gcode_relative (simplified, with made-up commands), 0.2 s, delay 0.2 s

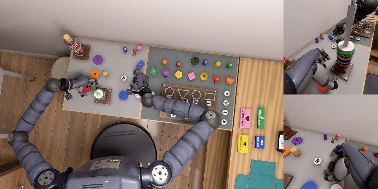R 519 -143 56, 14 47 -87, 95 -31 -1, 36, tips 15 12 120, 15 82 120, 6 43 73, -10 40 65, -21 39 59. L 481 88 93, -39 -31 -87, -63 77 1, 40, tips 16 -10 115, 14 -86 119, 6 -44 66, -10 -42 58, -22 -41 52. Base. Camera 333 -174 1458, 7 -1 -100, -9 -100 0

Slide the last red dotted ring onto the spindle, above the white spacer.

T1 G91 G1 X0.0 Y-4.3 Z-9.0 A0.1 B0.1 C-4.8 S42.9
T1 M100 (thumb) 1.1 0.3 0.1
T2 G91 G1 X8.0 Y14.5 Z-21.1 A-0.1 B-0.2 C-1.1 S49.0
T2 M100 (thumb) 1.1 0.1 0.4
T2 M100 (middle) 0.0 -0.7 1.2
